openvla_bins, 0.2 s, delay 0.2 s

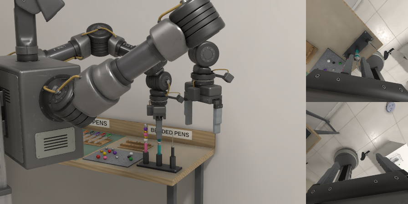R 143 66 1390, 1 98 21, 59 17 -79, 110. L 23 123 1814, 1 98 22, 3 22 -98, 23. Camera 640, -1 -98 -21

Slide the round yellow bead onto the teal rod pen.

128 128 128 128 128 128 255 128 116 125 128 128 128 67
